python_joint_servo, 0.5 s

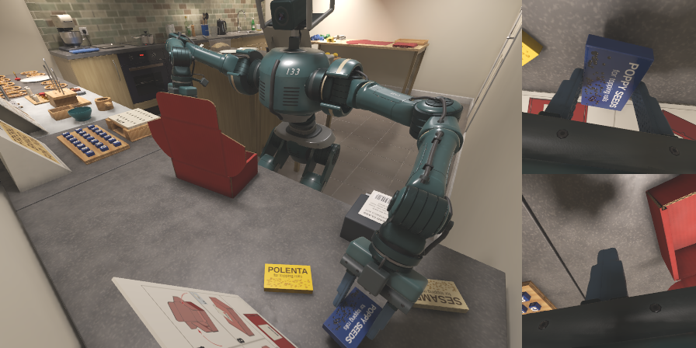R joints 130 62 -115 127 -79 83 -118, 381 -242 147, 18 0 -98, 1 100 0, 0. L joints 96 62 -105 61 104 -59 -15, 592 514 47, 40 -7 -91, 19 98 0, 55. Torso joints 283. Base. Camera 840 512 480, -63 -52 -58, -63 77 -1
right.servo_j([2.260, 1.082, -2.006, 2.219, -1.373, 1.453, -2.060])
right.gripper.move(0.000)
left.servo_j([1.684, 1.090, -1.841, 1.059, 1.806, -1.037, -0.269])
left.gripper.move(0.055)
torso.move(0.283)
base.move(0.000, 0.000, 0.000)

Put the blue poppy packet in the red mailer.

left.servo_j([1.942, 1.237, -1.867, 1.500, 1.646, -1.272, 0.123])
left.gripper.move(0.047)
